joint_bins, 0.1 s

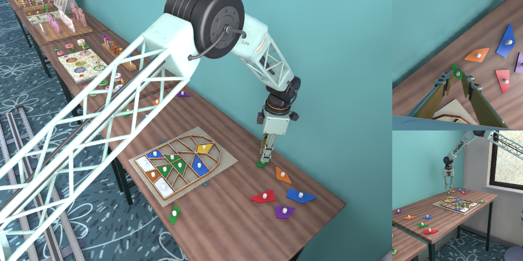R joints -4 58 76 0 46 49, 970 71 60, 0 1 -100, -71 -70 0, 30. Torso joints 154. Base. Camera 277 -363 863, 45 60 -66, 80 -60 0

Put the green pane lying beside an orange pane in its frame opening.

128 128 128 128 128 128 43 128 128 128 128
